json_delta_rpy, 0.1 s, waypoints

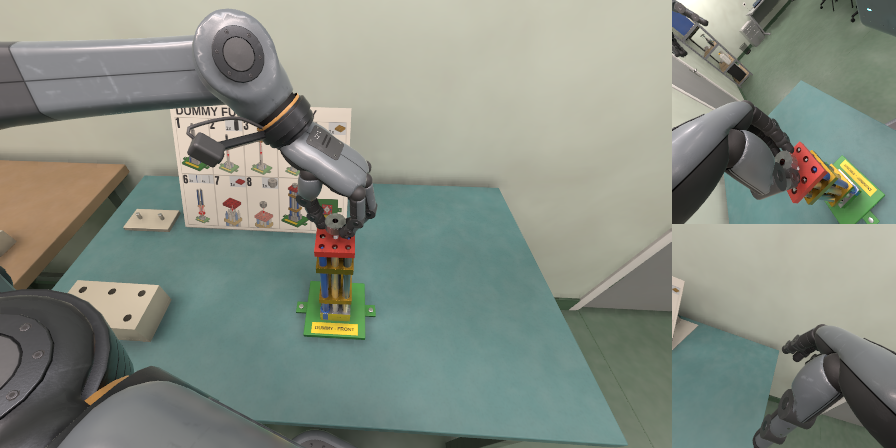R 502 -257 430, -5 26 -97, 99 17 0, 96, tips 17 -13 122, 29 106 123, 6 107 125, -18 107 121. L 373 131 271, 4 1 -100, -14 99 0, 19, tips 17 -26 124, 25 -61 124, 6 -63 125, -13 -42 57. Base. Head 22 47. Camera 123 30 563, 63 26 -74, 38 -93 0

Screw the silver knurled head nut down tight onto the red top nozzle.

{"right": {"position": {"x": 0.1, "y": -0.5, "z": -0.3}, "rotation": {"roll": 0.2, "pitch": 0.2, "yaw": -0.4}, "thumb": {"thumb_x": -0.1, "thumb_y": 0.1, "thumb_z": 0.0}}, "left": {"position": {"x": 0.7, "y": 0.3, "z": -4.2}, "grip": 0.05, "thumb": {"thumb_x": 1.0, "thumb_y": -15.5, "thumb_z": -3.9}, "index": {"index_x": 0.0, "index_y": 5.9, "index_z": -1.9}, "middle": {"middle_x": 0.0, "middle_y": 7.9, "middle_z": -2.8}, "ring": {"ring_x": 0.2, "ring_y": 0.7, "ring_z": 0.9}}, "base": {"forward": -0.1, "left": 0.0, "turn_left": 0.0}, "head": {"pan": -0.1, "tilt": 0.0}}
